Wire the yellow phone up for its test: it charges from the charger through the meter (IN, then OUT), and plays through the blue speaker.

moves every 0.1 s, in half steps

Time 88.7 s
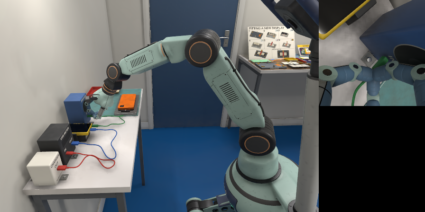C528 R424618451446584506468473591000t500495634i508504632m494505635e533536417

Rt500486499i509505501m489504498
Rt500486500i509506502m488505499
R503500500t500491500m490505501
R504498501t500497500m496502501
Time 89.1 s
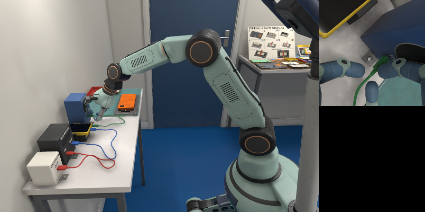C528 R425618451446584506468473591022t500480633i516509632m484510632e534536416

R515490504i502501500m499501500
R526480506500498500500
R542470511500496500500
R556464517501496498500
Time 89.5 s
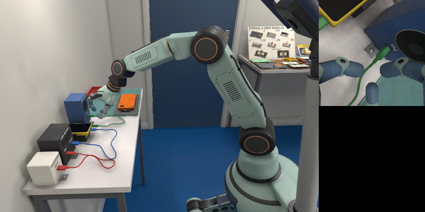C528 R430614453445584505467473590025t500480633i518510633m483510633e539533415

R569460522501494498500
R580454528500492500500
R582454532500492500500
R579456533501492498500
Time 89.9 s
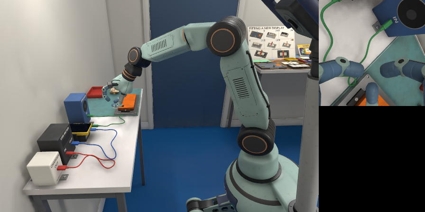C528 R447605458445583503462472588025t500480633i518510633m483510633e551526412

R571462529500492497500
R559468522498492499500
R546476519
R534482515501496498500
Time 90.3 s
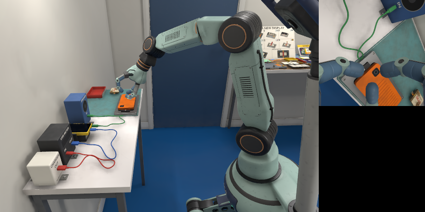C528 R460597463445583499458473586025t500480633i518510633m483510633e558523409

R524488512
R515494507
R507496503
R502498501
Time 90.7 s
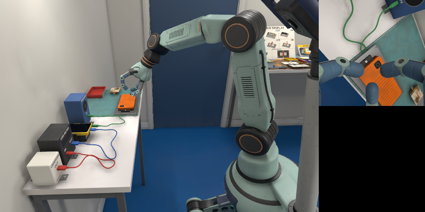C528 R464595465445584499456473586025t500480633i518510633m483510633e560523408

hold
hold
hold
hold
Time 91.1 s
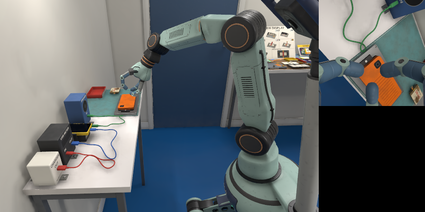C528 R464595465446584499456473586025t500480633i518510633m483510633e560523408

hold
hold
hold
hold
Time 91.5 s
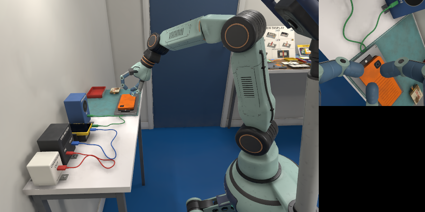C528 R464595465446584499456473586025t500480633i518510633m483510633e560523408

done
